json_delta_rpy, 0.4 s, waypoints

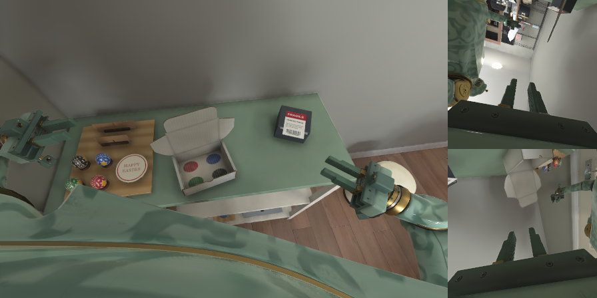R 344 -175 239, 30 95 3, -95 30 5, 28. L 245 414 315, 31 -93 21, 95 31 -3, 24. Base. Head 15 60. Camera 91 17 664, 48 13 -87, 26 -97 0

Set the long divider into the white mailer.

{"right": {"position": {"x": -3.0, "y": -2.1, "z": 25.8}, "rotation": {"roll": 30.9, "pitch": -8.2, "yaw": 7.3}, "grip": 0.22}, "left": {"position": {"x": 2.6, "y": 49.9, "z": 30.3}, "rotation": {"roll": -32.5, "pitch": -7.4, "yaw": 1.8}}, "base": {"forward": 0.0, "left": -0.1, "turn_left": 0.0}}
